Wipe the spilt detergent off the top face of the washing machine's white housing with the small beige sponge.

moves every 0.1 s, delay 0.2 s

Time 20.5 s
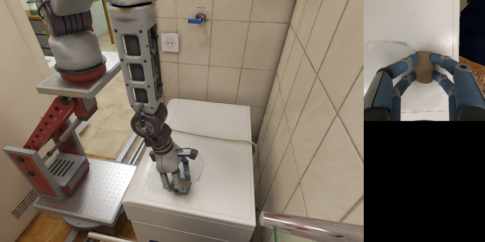C539 R494643350527596493476500403019t518483647i518518648m482518649r482482649e468489363

R517500519
R514501522
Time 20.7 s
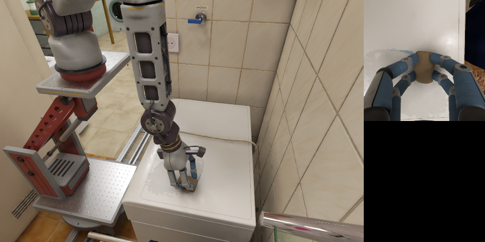C539 R499643352527596493475500403019t518483647i518518648m482518649r482482649e472489366

R510501524
R507501526
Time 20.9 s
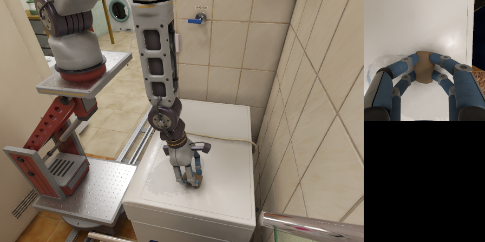C539 R503643357527596493475500403019t518483647i518518648m482518649r482482649e476489371

R504501527
R503501528
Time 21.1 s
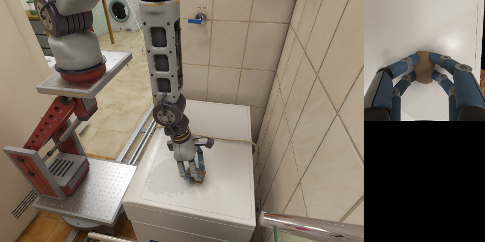C539 R504643361527596493475500403019t518483647i518518648m482518649r482482649e478489373

R501501528
R500501528
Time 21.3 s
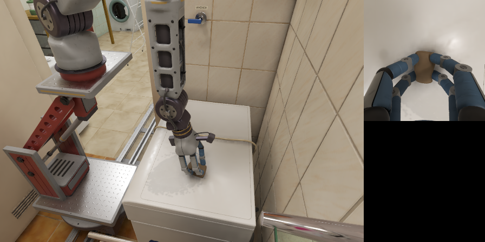C539 R505643366527596493475500403019t518483647i518518648m482518649r482482649e480488376

R498501528
R497501527
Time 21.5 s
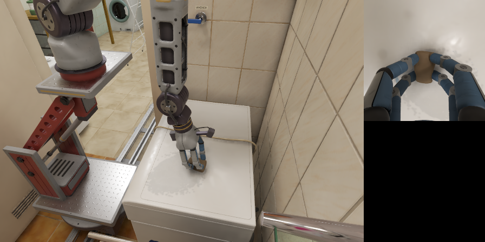C539 R506643372527596493475500403019t518483647i518518648m482518649r482482649e483488380

R496501526
R495501526
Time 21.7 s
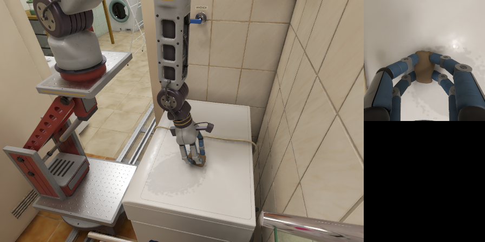C539 R506643377527596493475500403019t518483647i518518648m482518649r482482649e485488384

R495501525
R495501523
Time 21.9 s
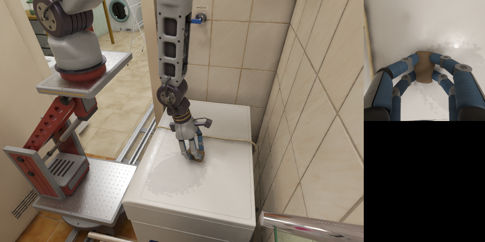C539 R505643383527596493475500403019t518483647i518518648m482518649r482482649e487488387

R496500520
R497499517
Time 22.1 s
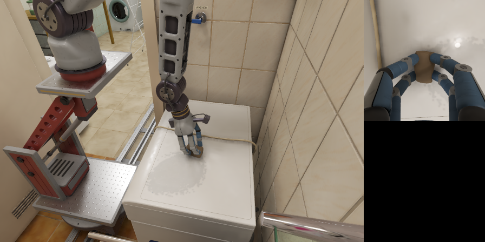C539 R504643389527596493475500403019t518483647i518518648m482518649r482482649e490488393

R498499511
hold
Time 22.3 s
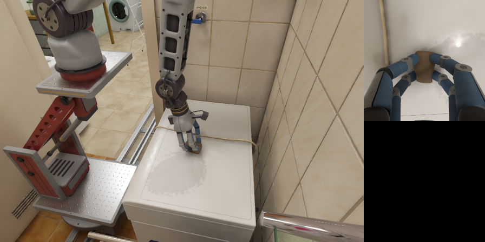C539 R503642392527596493475500403019t518483647i518518648m482518649r482482649e490488394

hold
hold
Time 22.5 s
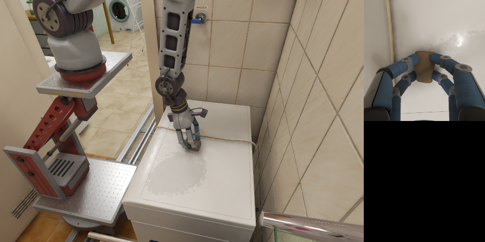C539 R503642394527596493475500403019t518483647i518518648m482518649r482482649e491488396

hold
hold
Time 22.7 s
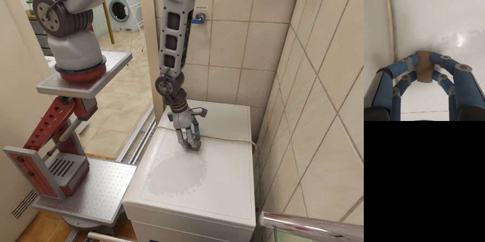C539 R503642395527596493475500403019t518483647i518518648m482518649r482482649e491487397

hold
hold
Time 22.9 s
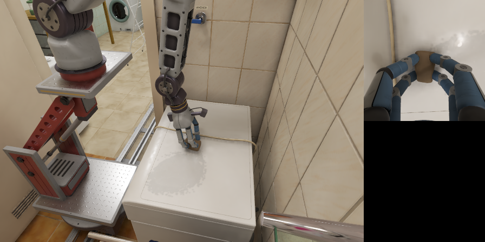C539 R502642395527596493475500403019t518483647i518518648m482518649r482482649e491487396

Rt500501500i500497499m500498498r500503498
Rt500497499i500501498m500501497r500499497
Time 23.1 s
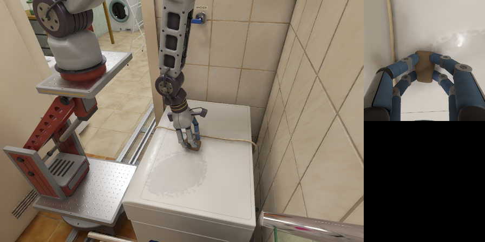C539 R502642395527596493475500403019t518483647i518518648m482518649r482482649e491487396

Rt500493499i500505498m500505497r500496497
Rt500489499i500509498m500508497r500493497
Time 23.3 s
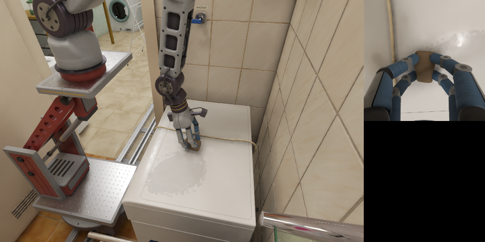C539 R502642395527596493475500403019t518483647i518518648m482518649r482481649e491487396

Rt500487499i500512499m500510498r500490498
Rt500487499i500515499m500513498r500487498
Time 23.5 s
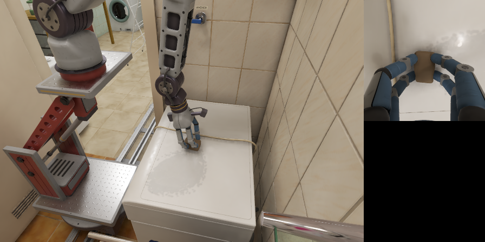C539 R502642395527596493475500403025t518479647i518521647m482522647r482478647e491487396

Rt500490500i500512500m500514499r500485499
Rm500508501r500491501
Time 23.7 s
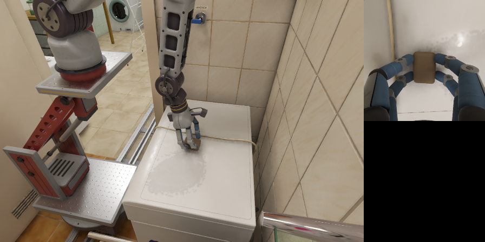C539 R502642395527596493475500403039t518472646i518527646m482528646r482473646e491488396

Ri500503501m500503502r500497502
hold
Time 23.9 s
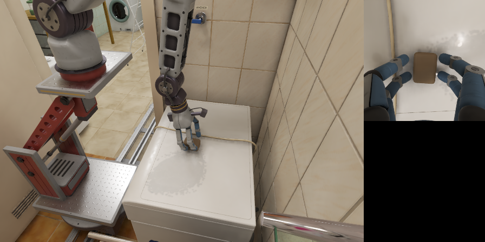C539 R502642395527596493475500403058t518463646i518537646m482538645r482462645e491488396

Rr500502501
R499495500m500499500
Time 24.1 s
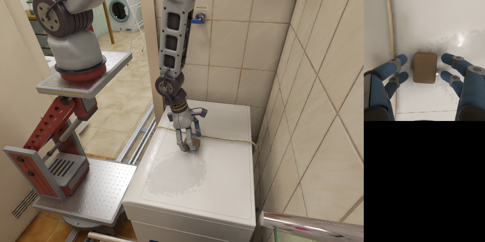C539 R502642395527596493475500403061t518462646i518539646m482539646r482460646e491488396

R497489501
R495480501
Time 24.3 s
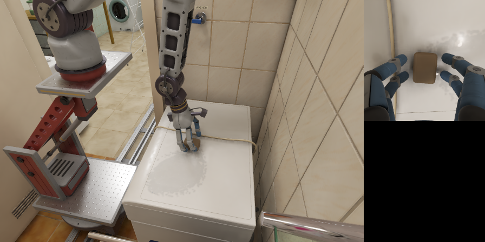C539 R502642395527596493475500403061t518462646i518539647m482539647r482461647e491487397

R494473502
R492465502
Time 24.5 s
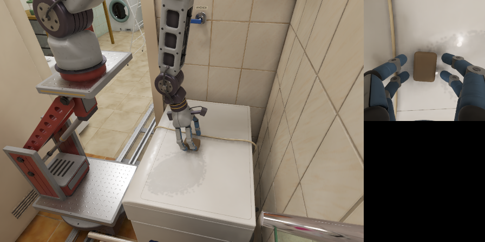C539 R502639395527596493475500403061t518462646i518539647m482538647r482462647e489483397

R491461502
R492462502
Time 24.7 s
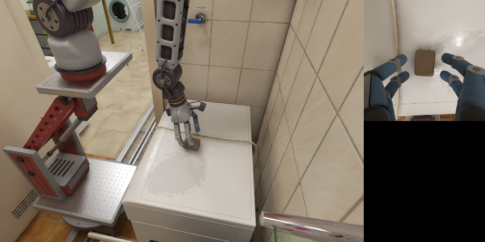C539 R501635395527596493475500403061t518462646i518539647m482538646r482462647e487480398

R494466502
R495475502
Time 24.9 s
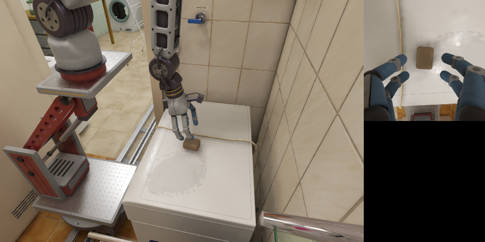C539 R499626395527596493475500403061t518462646i518539647m482538646r482462647e481471400

R496483501
R499492500
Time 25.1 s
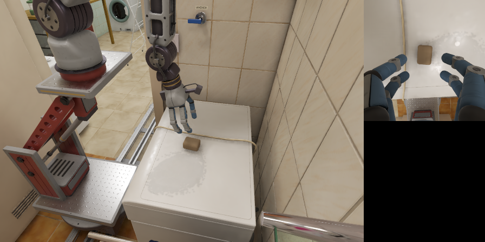C539 R497619396527596493475500403061t518462646i518539647m482538646r482462647e475464402

R499497500
hold
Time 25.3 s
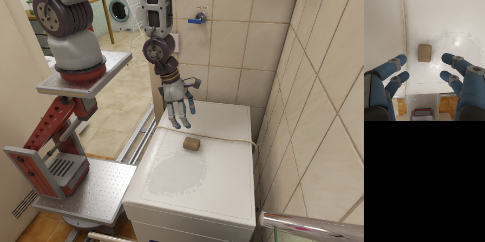C539 R496615396527596493475500403061t518462646i518539647m482538646r482462647e471460404

hold
R501500500
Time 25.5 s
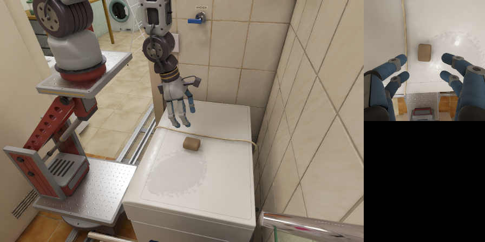C539 R496614396527596493475500403061t518462646i518539647m482538646r482462647e471460404

hold
hold
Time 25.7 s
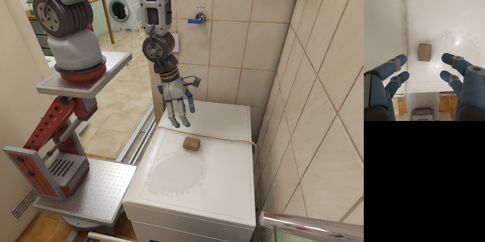C539 R496614396527596493475500403061t518462646i518539647m482538646r482462647e471460404

hold
hold
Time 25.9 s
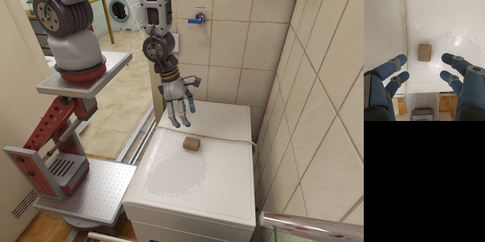C539 R496614396527596493475500403061t518462646i518539647m482538646r482462647e471460404

hold
hold
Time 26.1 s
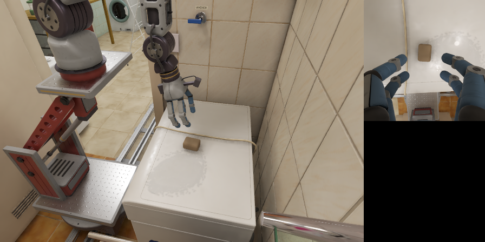C539 R496614396527596493475500403061t518462646i518539647m482538646r482462647e471460404

hold
hold
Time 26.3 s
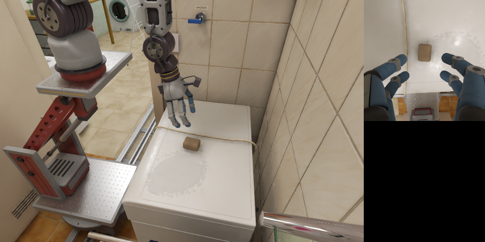C539 R496614396527596493475500403061t518462646i518539647m482538646r482462647e471460404

hold
hold
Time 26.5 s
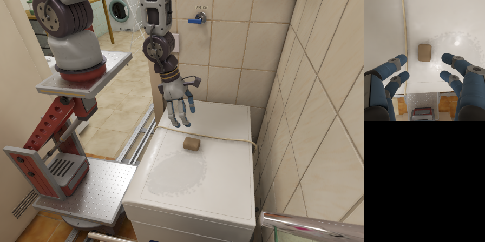C539 R496614396527596493475500403061t518462646i518539647m482538646r482462647e471460404

hold
hold
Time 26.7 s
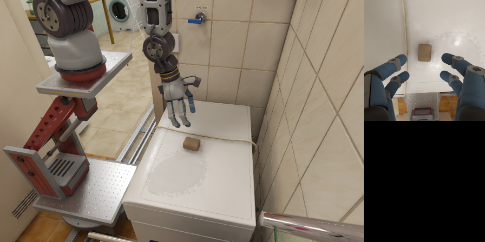C539 R496614396527596493475500403061t518462646i518539647m482538646r482462647e471460404

hold
hold
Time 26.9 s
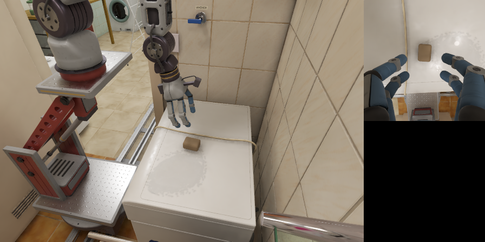C539 R496614396527596493475500403061t518462646i518539647m482538646r482462647e471460404

done
